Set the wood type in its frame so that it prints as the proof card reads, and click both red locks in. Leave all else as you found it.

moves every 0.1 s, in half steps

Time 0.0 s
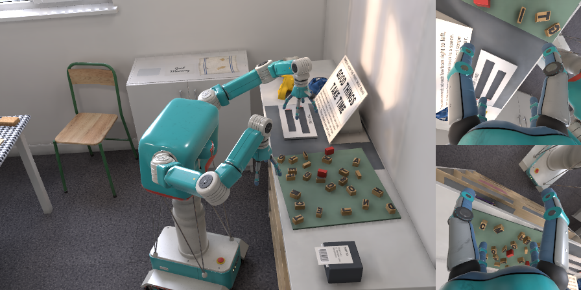C535 R530780595500600500532500595126t500427623i572500623m500572623r428500623e483758549 L580771694500600500468499405126t500573623i573500623m500427623r427500623e548750749

R497498501 L497496501
R497494501 L497494501
R497486501e497488501 L497486501e498490499
R497476501e496474500 L497478501e496480500
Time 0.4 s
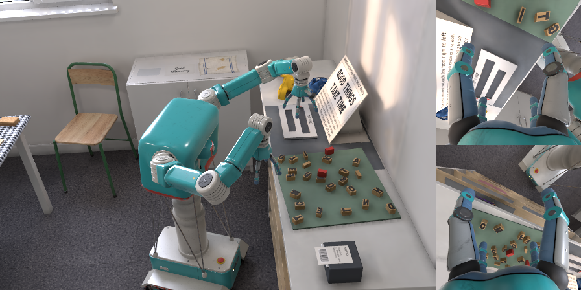C535 R530778595500600500532500595126t500427623i572500623m500572623r428500623e483757549 L580769694499600500468499405126t500573623i573500623m500427623r427500623e547749749

R497468501e493466501 L496468500e496472500
R497462501e493460501 L497462501e496466498
R497456501e492454503 L498456499e494458498
R497448501e492448503 L497448501e493454497
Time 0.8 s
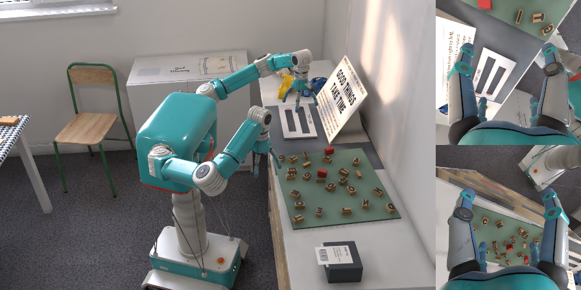C535 R529769595500600500532500595126t500427623i572500623m500572623r428500623e481747550 L580761694499600499468499405126t500573623i573500623m500427623r427500623e546741749

R497444501e493448506 L497444501e493454495
R499448502e494450504 L499448502e495456496
R499452502e494452504 L500450500e495456496
R498454499e493454501 L498454499e494456498
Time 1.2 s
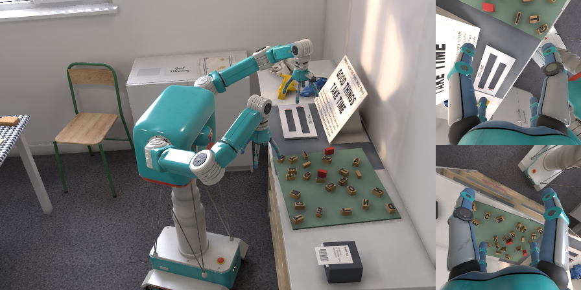C535 R530758595500600500532500595126t500427623i572500623m500572623r428500623e480736551 L580749694500600499468499405126t500573623i573500623m500427623r427500623e545731747

R498456499e495456502 L497456501e496458500
R497456501e495456502 L497456501e496458500
R497456501e495456502 L498458499e496460498
R497460501e496460500 L498460499e498462499
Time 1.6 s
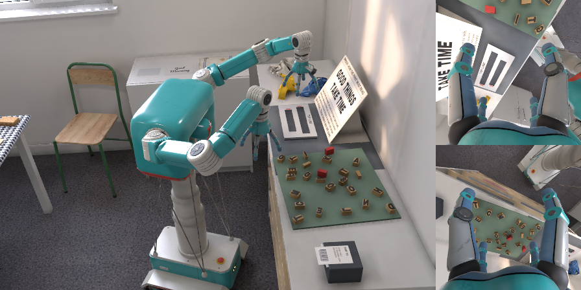C535 R529749595500600500532500595126t500427623i572500623m500572623r428500623e479726551 L580741694499600500468499405126t500573623i573500623m500427623r427500623e544721747

R498458499e496458500 L497456501e498460499
R500454500e495454502 L497454501e496458498
R499456502e497458503 L497456501e496460498
R497460501e497462501 L500460500e498462499
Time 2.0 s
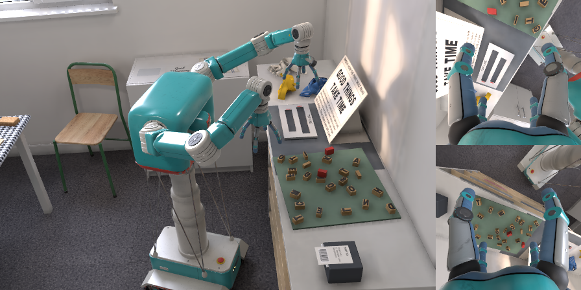C535 R530740595500600500532500595126t500427623i572500623m500572623r428500623e478716552 L580731694499600499468499405126t500573623i573500623m500427623r427500623e543712747

R497458501e497458501 L500458500e498460499
R497456501e497456501 L497456501e498460499
R497456501e497458501 L497456501e498460499
R499458502e497458501 L497458501e498460499
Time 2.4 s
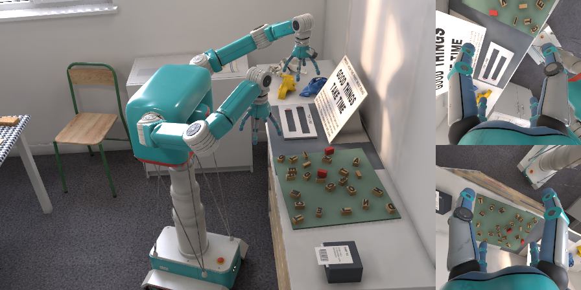C535 R530731595500600500532500595126t500427623i572500623m500572623r428500623e478707552 L580722694500600499468499405126t500573623i573500623m500427623r427500623e543703746

R500460500e497460501 L500460500e498462499
R497458501e497460501 L500458500e498462499
R497456501e497458501 L497456501e498460499
R497458501e497460501 L496458500e499462502
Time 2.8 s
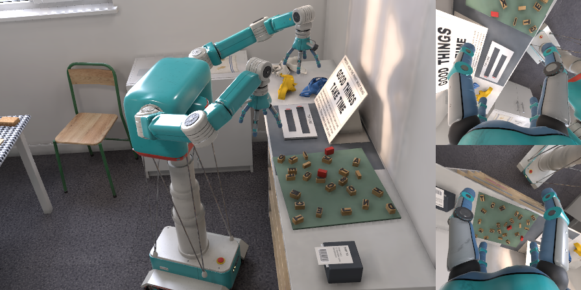C535 R530722595500600500532500595126t500427623i572500623m500572623r428500623e477698553 L580714694500600500468499405126t500573623i573500623m500427623r427500623e543694746

R497458501e498460499 L497458501e500462500
R497458501e498458499 L498458499e500460500
R498462499e498460499 L497462501e499462502
R498470499e497466497 L497468501e500468504
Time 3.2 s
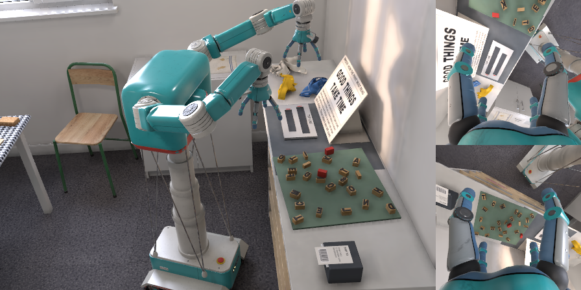C535 R530714595500600500532500595126t500427623i572500623m500572623r428500623e477689553 L580706694500600500468499405126t500573623i573500623m500427623r427500623e543686746

R497478501e499476497 L497478501e501478503
R497488501e498488499 L497488501
hold
hold
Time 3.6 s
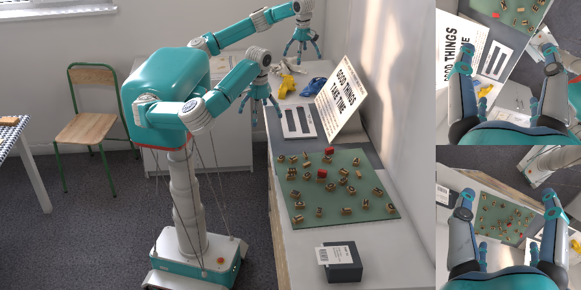C535 R530713595500600500532500595126t500427623i572500623m500572623r428500623e476685552 L580704694500600500468499405126t500573623i573500623m500427623r427500623e543683747

hold
R497494501
hold
B500500498
B500500492
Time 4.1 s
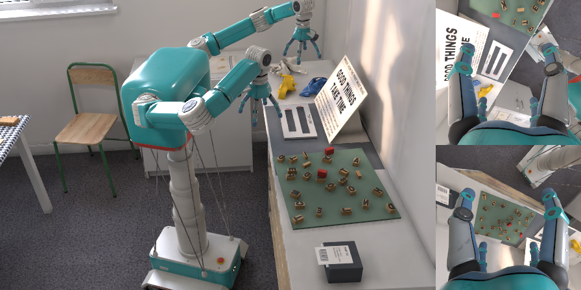C535 R530713595500600500532500595126t500427623i572500623m500572623r428500623e476685552 L580704694500600500468499405126t500573623i573500623m500427623r427500623e543683746

B500500483
B500500473
L496496498 B500499466
B500497460
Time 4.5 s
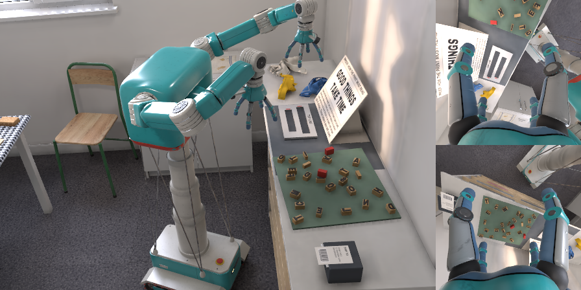C535 R524713589500600500539500592126t500427623i572500623m500572623r428500623e468685551 L581704684500600499461499408126t500573623i573500623m500427623r427500623e548683739

R499498497 L501498498 B500496453
L501498498 B500495446
B500493441
L498496499 B500491436
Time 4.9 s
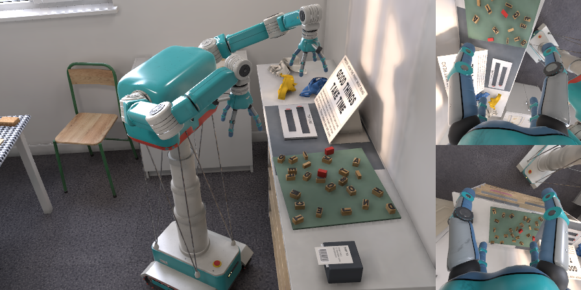C535 R510713578500600500553500585126t500427623i572500623m500572623r428500623e448685549 L582704662499600500447499415126t500573623i573500623m500427623r427500623e558683722

R497496501 B500488432
B501486427
B502483424
B502481424
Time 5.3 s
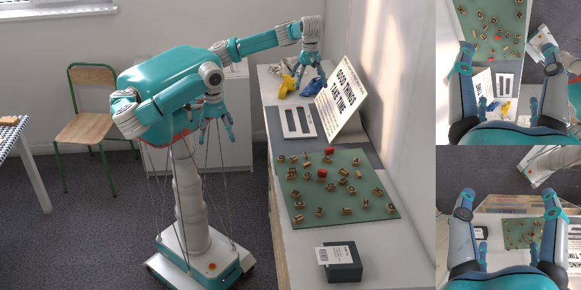C535 R488713566500600500571500570126t500427623i572500623m500572623r428500623e421685552 L577704632499600500429499430126t500573623i573500623m500427623r427500623e567683696

L498496499 B502478427
B502475430
R499496502 B502472430
B501469431
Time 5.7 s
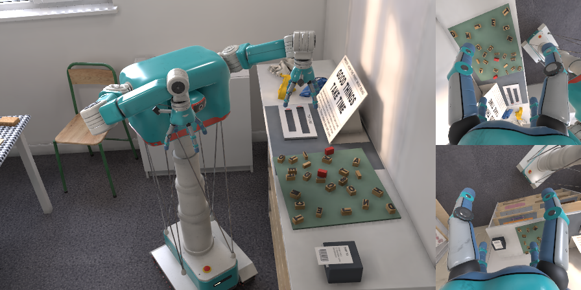C535 R462713559500600500587500550126t500427623i572500623m500572623r428500623e394685561 L565704600499600500414499450126t500573623i573500623m500427623r427500623e571683664

L498498499 B501466436
R499496502 B501463439
B501460447
B500457455
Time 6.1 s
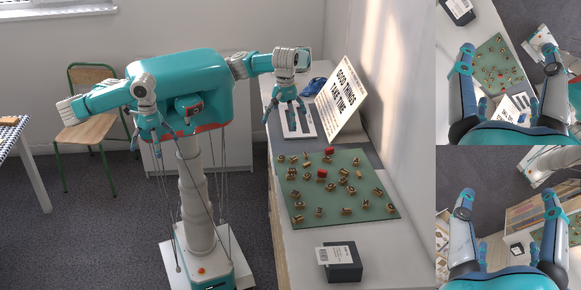C535 R436713557500600500596500528126t500427623i572500623m500572623r428500623e371685576 L546704572499600500404499472126t500573623i573500623m500427623r427500623e567683633

B499454462
B499452468
L501496503 B498449472
B498448479
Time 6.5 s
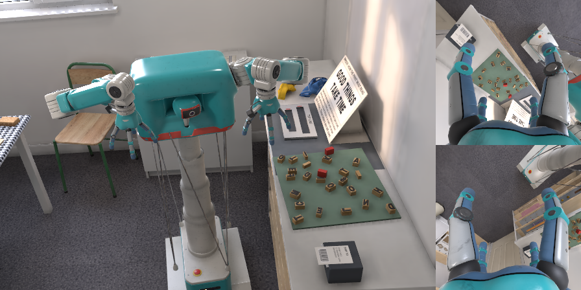C535 R420713558500600500599500513126t500427623i572500623m500572623r428500623e358685587 L531704556499600500401500487126t500573623i573500623m500427623r427500623e561683613

B497446482
B497445490
R503496503 B496443495
L500496506 B496443499
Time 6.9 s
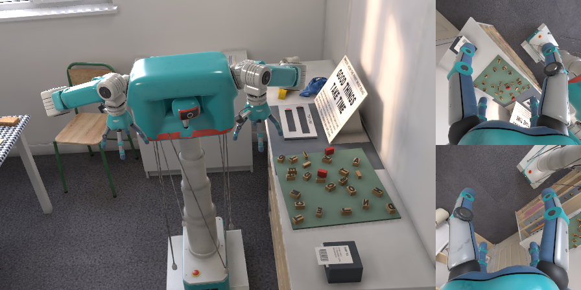C535 R414713559500600500600500506126t500427623i572500623m500572623r428500623e354685592 L524704550499600500400500493126t500573623i573500623m500427623r427500623e558683605

B498443504
B506443515
L498500499 B517443542
R504502491 L505502493 B527444566
